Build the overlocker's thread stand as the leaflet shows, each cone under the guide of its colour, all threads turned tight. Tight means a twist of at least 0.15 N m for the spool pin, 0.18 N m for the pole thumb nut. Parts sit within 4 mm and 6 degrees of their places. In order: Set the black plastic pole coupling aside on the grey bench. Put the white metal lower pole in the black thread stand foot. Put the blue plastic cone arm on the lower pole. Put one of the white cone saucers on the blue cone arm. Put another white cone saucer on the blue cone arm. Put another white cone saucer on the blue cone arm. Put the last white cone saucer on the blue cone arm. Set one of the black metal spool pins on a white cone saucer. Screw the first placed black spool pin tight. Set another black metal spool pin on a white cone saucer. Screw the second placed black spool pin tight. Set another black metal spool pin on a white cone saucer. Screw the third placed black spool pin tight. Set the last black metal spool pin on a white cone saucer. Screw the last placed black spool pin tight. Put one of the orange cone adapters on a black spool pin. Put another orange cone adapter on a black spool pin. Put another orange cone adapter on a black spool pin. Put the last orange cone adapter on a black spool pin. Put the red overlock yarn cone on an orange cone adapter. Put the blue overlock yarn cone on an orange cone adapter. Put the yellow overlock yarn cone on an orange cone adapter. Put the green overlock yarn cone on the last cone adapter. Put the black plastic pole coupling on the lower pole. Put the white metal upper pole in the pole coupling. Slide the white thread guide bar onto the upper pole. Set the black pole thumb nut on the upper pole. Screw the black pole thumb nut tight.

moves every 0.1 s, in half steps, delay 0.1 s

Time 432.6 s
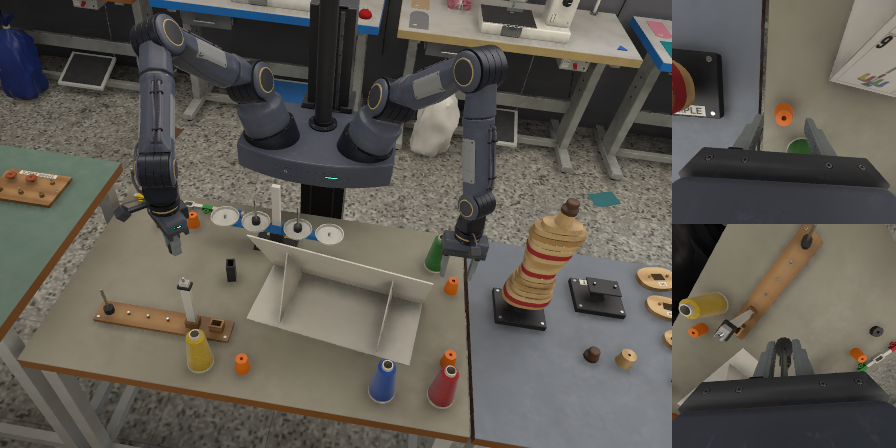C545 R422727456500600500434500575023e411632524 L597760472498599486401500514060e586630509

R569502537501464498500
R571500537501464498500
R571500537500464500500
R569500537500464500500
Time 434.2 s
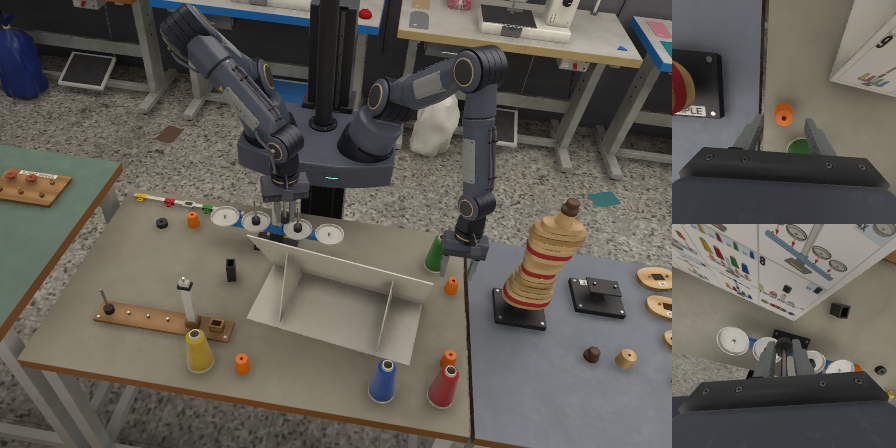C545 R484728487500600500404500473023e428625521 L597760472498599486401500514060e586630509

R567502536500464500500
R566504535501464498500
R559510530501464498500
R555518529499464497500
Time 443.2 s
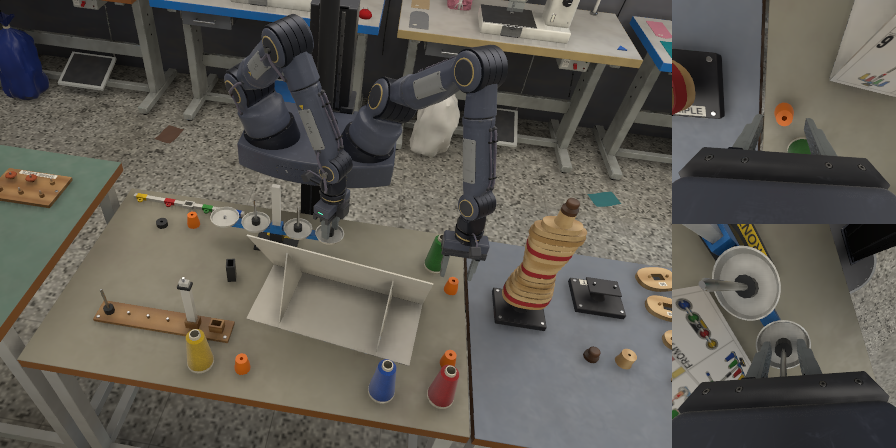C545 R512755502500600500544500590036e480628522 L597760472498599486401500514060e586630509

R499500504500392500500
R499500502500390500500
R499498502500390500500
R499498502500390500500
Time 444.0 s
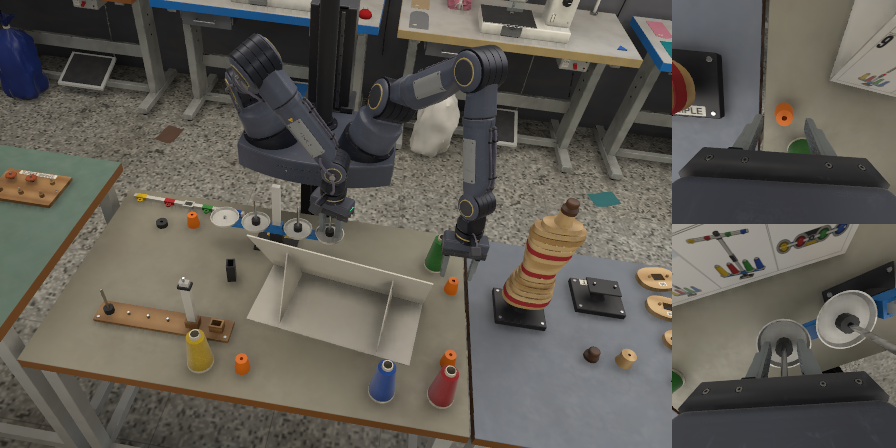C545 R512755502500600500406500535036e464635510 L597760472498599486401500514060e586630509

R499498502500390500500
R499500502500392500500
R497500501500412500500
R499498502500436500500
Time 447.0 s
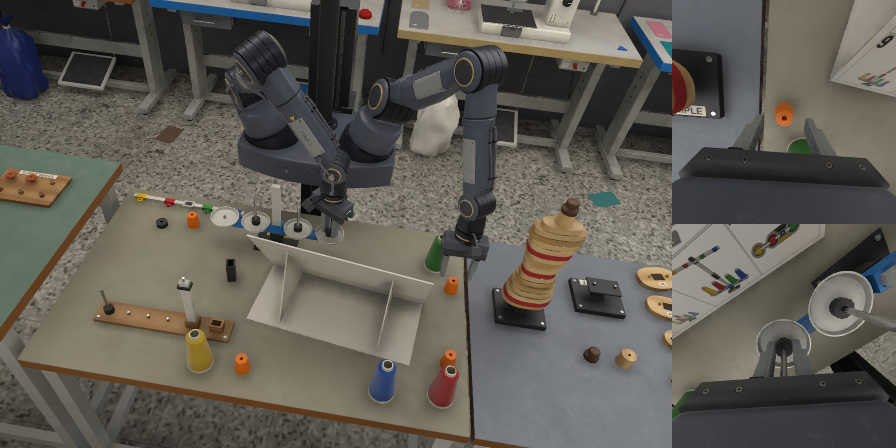C545 R512756502500600500432500573023e468633512 L597760472498599487401500514060e586630509

R497498503500610500500
R499498504500610500500
R499500504500602500500
R497500501500576500500
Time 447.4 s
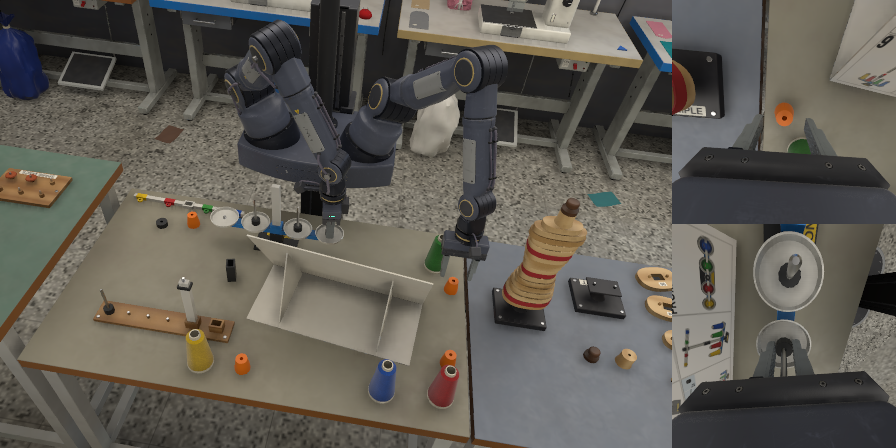C545 R512755502500600500510500600023e476629518 L597760472498599486401500514060e586630509

R497498501500552500500
R497498501500540500500
R499500502500536500500
R499500504500536500500
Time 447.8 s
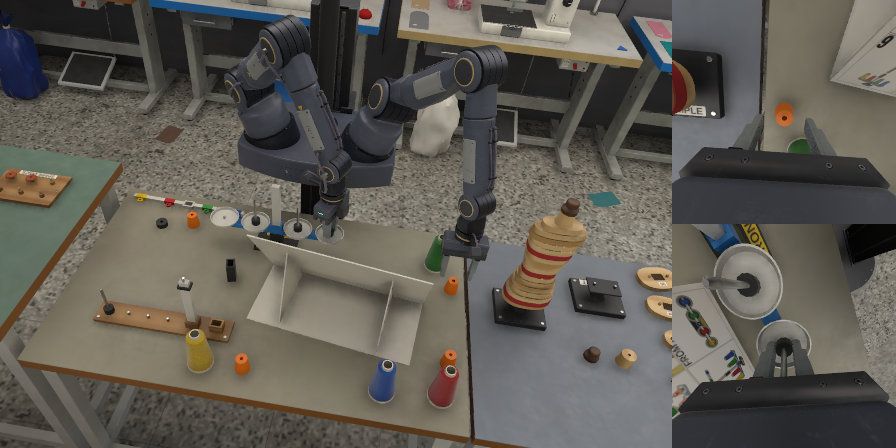C545 R512755502500600500554500584023e480628522 L597760472498599487401500514060e586630509

R499498504500540500500
R499498502500566500500
R499500502502592501500
R499500502500604500500
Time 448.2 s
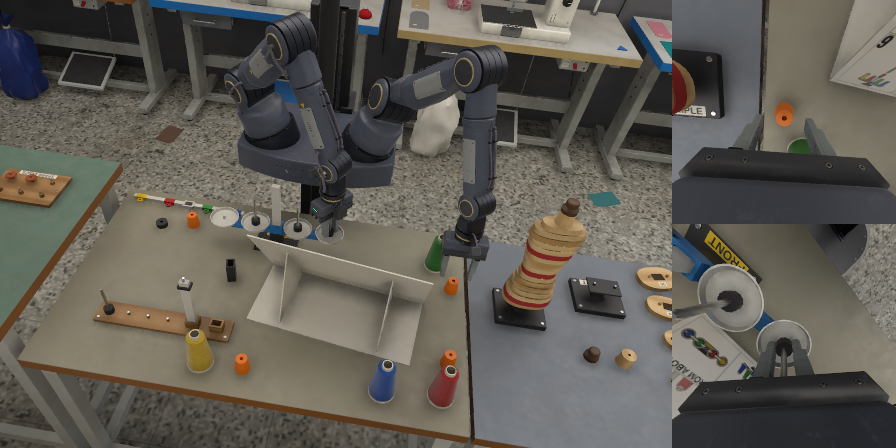C545 R512756502500600500581500558023e484627525 L597760472498599487401500514060e586630509

R499500502500608500500
R499500504500610500500
R499498502500608500500
R499498502498610499500
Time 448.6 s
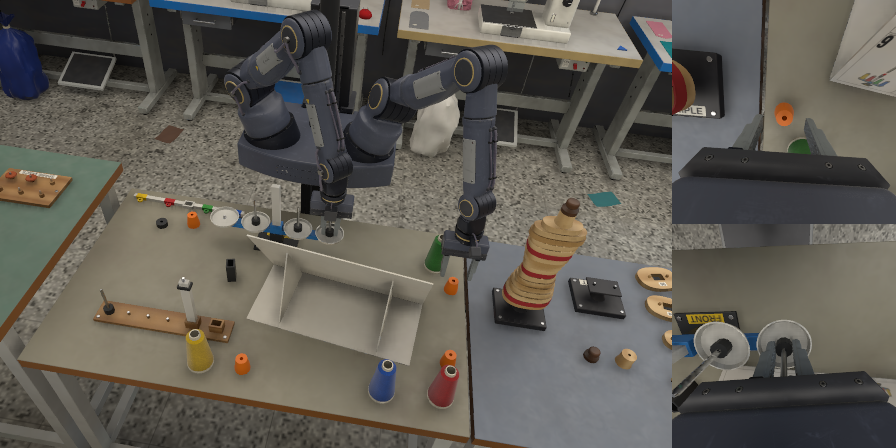C545 R512756502499600500598501481023e492627531 L597760472498599486401500514060e586630509

R499500502500608500500
R499500504500610500500
R497498501498610499500
R497498501498610499500
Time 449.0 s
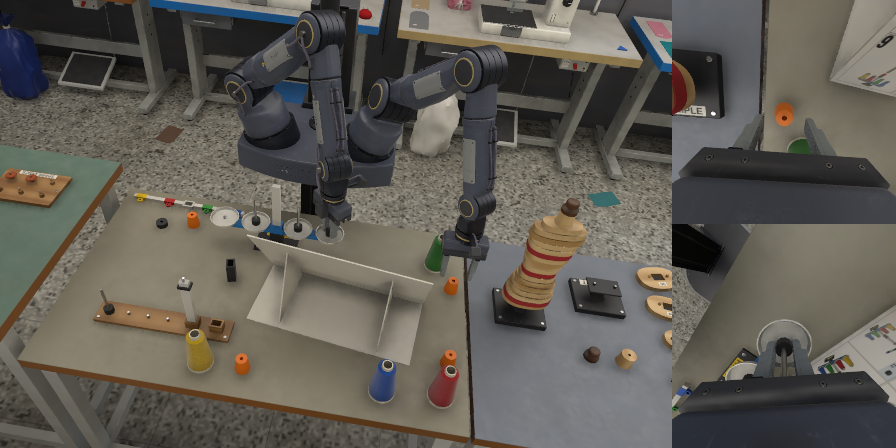C545 R512756502499600500552501414023e500628537 L597760472498599487401500514060e586630509

R499500502500610500500
R499500502500610500500
R499500502500604500500
R499500502500590500500e535520531
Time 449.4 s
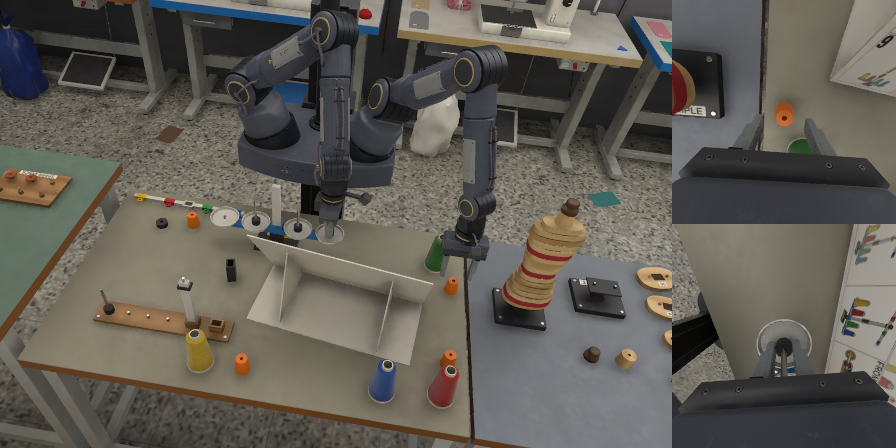C545 R512756502500600500472500404023e508631544 L597760472498599487401500514060e586630509

R499498502500562500513
R499498502498536499500
hold
hold
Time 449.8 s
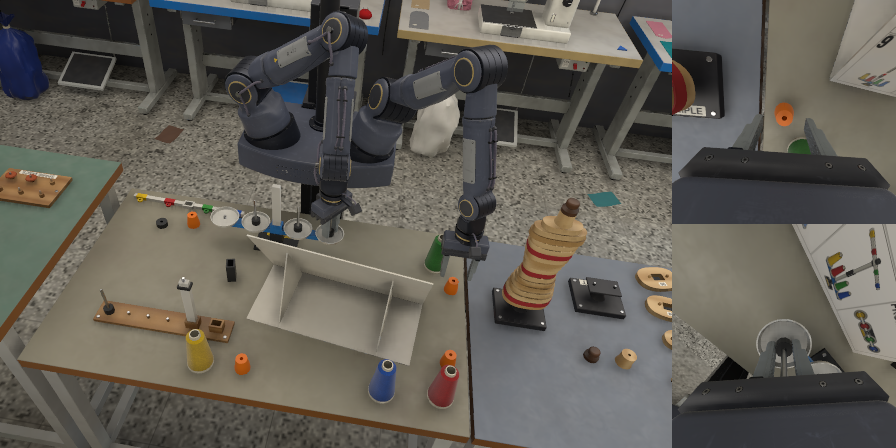C545 R512756502500600500429500430023e513634549 L597760472498599486401500514060e586630509

hold
hold
R497500503500496500500
R497500503500476500500
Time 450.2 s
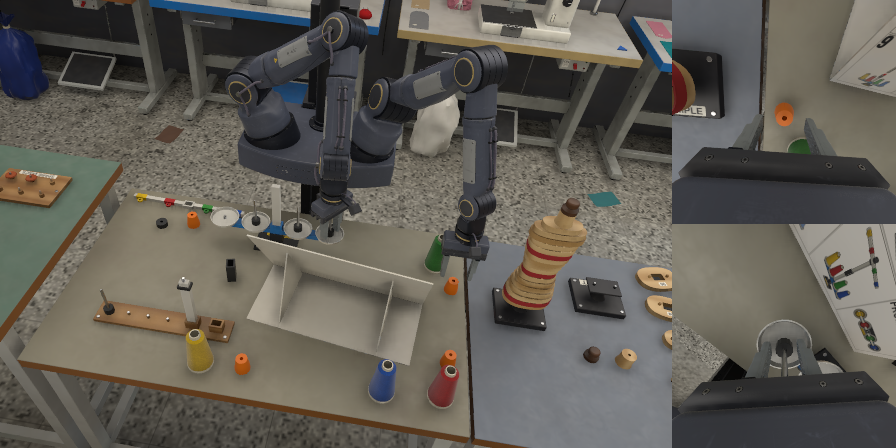C545 R512756502500600500429500430036e513634549 L597760472498599486401500514060e586630509

R499498502500450500500
R499498502500422500500
R499498502500400500500
R497498503500392500500
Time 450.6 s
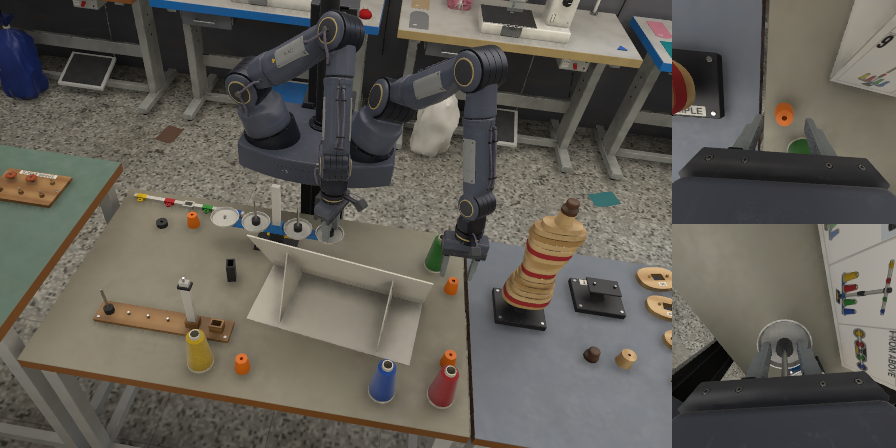C545 R512756502500600500458500409036e509632546 L597760472498599486401500514060e586630509

R497498501500392500500
R499500502500390500500
R499500502500390500500
R499498502500390500500
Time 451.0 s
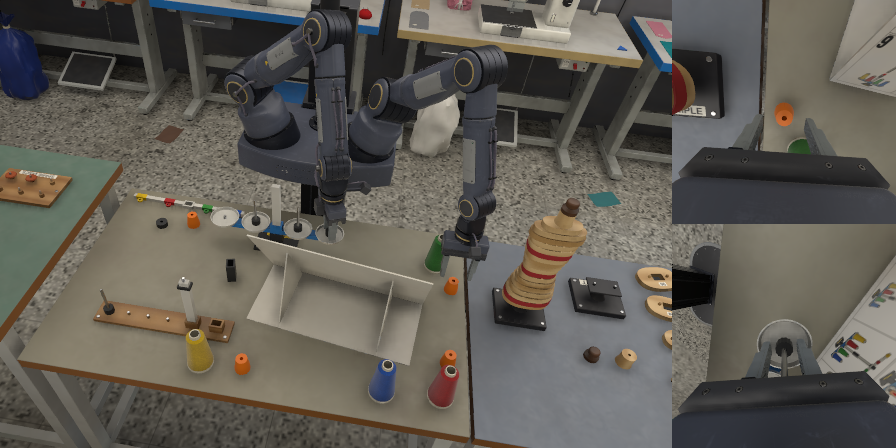C545 R512756502500600500539500408036e501628539 L597760472498599486401500514060e586630509

R497498501500388500500
R497498501502392501500
R499498502502394501500
R499500502500392500500
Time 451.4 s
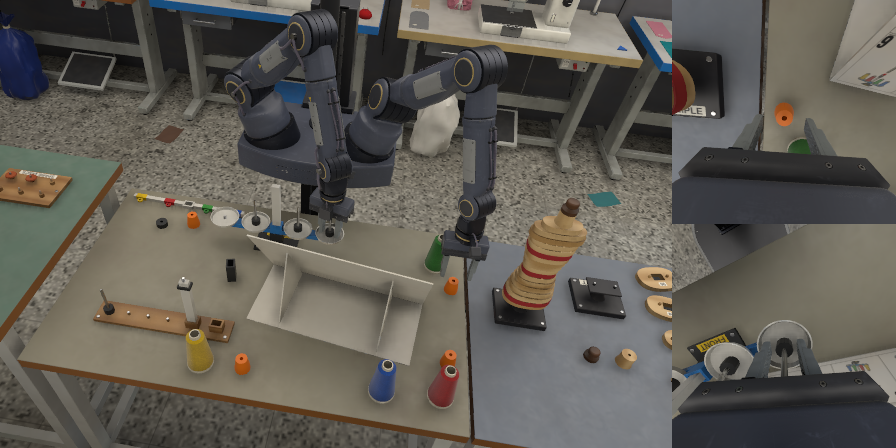C545 R512756502500600500594500467036e494627532 L597760472498599486401500514060e586630509

R497500503500388500500
R497498503500392500500
R499498502500390500500
R499500502500392500500
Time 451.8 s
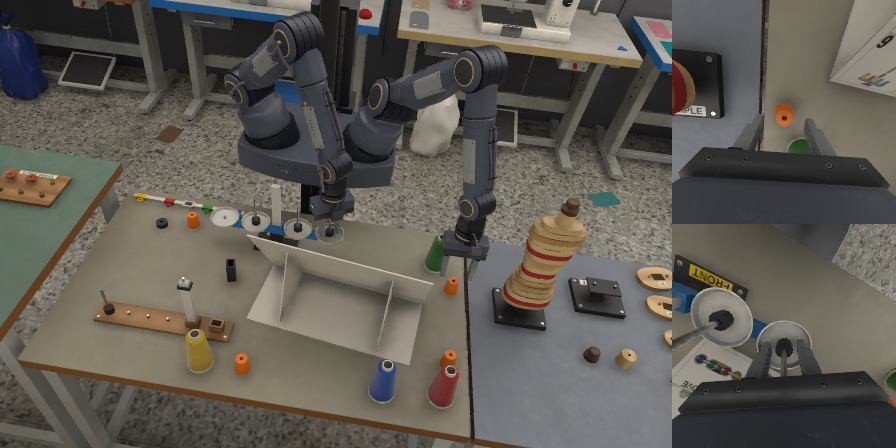C545 R512756502500600500588500548036e486627526 L597760472498599486401500514060e586630509

R499500502500392500500
R497498501500392500500
R497498501500390500500
R499498504500392500500
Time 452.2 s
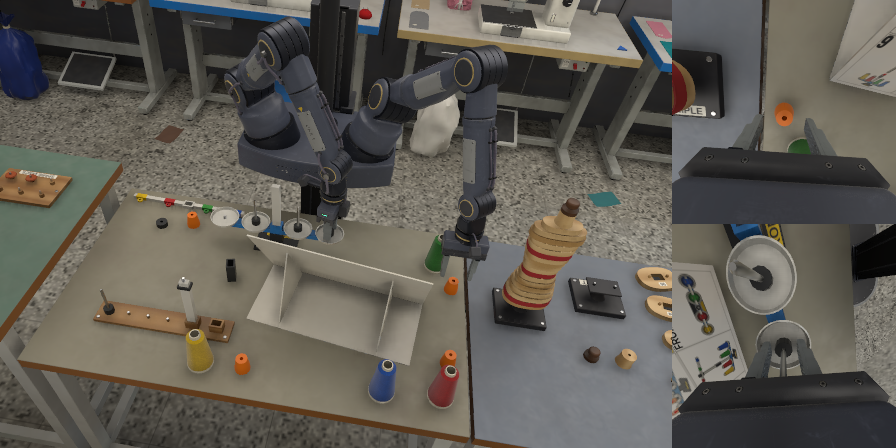C545 R512756502500600500523500597036e478629520 L597760472498599486401500514060e586630509

R499500504500392500500
R499500502500390500500
R499498502500390500500
R497498501500392500500
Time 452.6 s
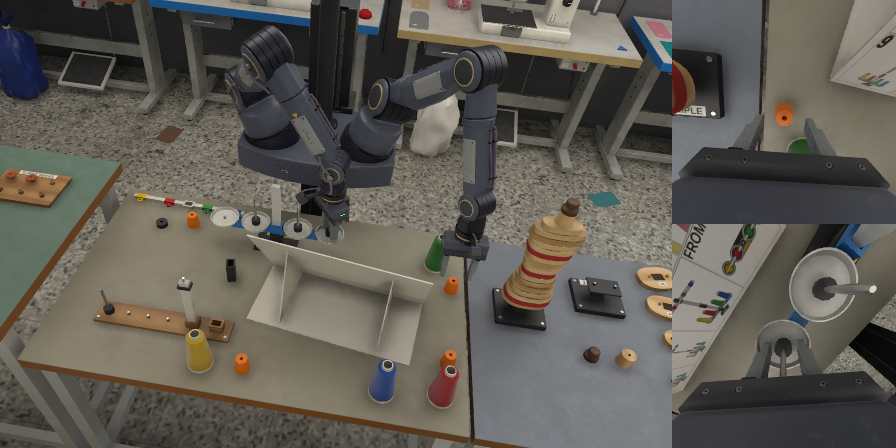C545 R512756502500600500444500583036e470632514 L597760472498599486401500514060e586630509

R497500503500392500500
R499500502500390500500
R499500502500390500500
R499498502500392500500
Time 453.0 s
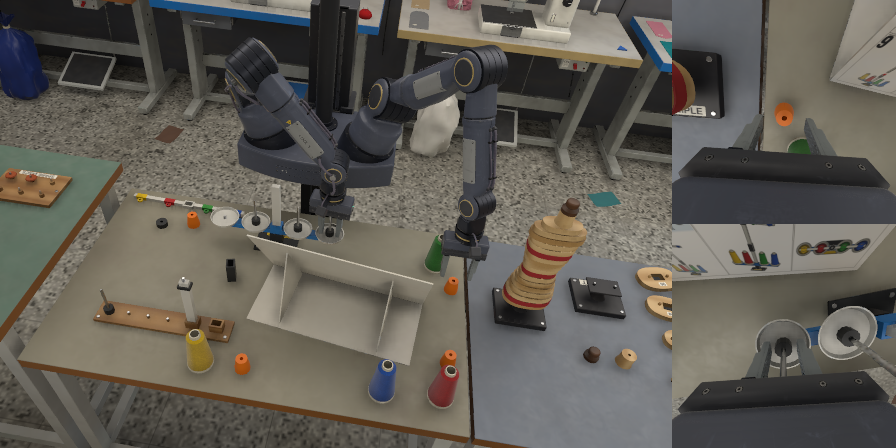C545 R512756502500600500401500514036e462637508 L597760472498599486401500514060e586630509

R499498504500392500500
R499500502500412500500
R497500501500438500500
R499498502500466500500
